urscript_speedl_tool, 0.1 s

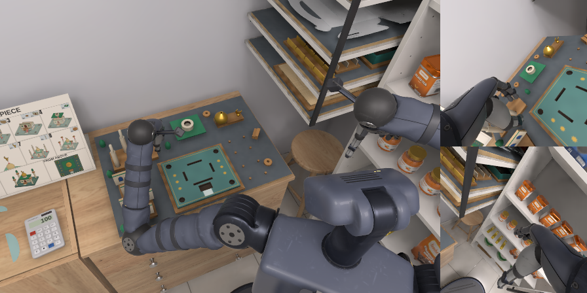R 367 633 512, 0 100 0, 79 0 62, 96, tips 15 -12 123, 21 106 124, 4 106 125, -13 107 122, -28 104 102. L -187 892 704, 1 100 5, 4 5 -100, 36, tips 15 -19 125, 24 -69 126, 6 -72 125, -10 -40 66, -22 -39 59. Base. Camera 1077, 2 79 61, 100 -2 0

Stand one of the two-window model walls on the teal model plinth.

speedl(in_tool([0.000, 0.000, 0.000, 0.00, 0.00, 0.00]), a=5) # right
rq_move(0) # right
set_thumb([0.000, 0.000, 0.000]) # right
set_index([0.000, 0.000, 0.000]) # right
set_middle([0.000, 0.000, 0.000]) # right
set_ring([0.000, 0.000, 0.000]) # right
set_little([0.000, 0.000, 0.000]) # right
speedl(in_tool([-0.170, 0.129, 0.082, 0.02, -0.02, -0.57]), a=5) # left
rq_move(201) # left
set_thumb([0.000, -0.035, 0.000]) # left
set_index([0.000, 0.000, 0.000]) # left
set_middle([0.000, 0.000, 0.000]) # left
set_ring([0.000, 0.000, 0.000]) # left
set_little([0.000, 0.000, 0.000]) # left
set_base([0.000, 0.000, 0.00])
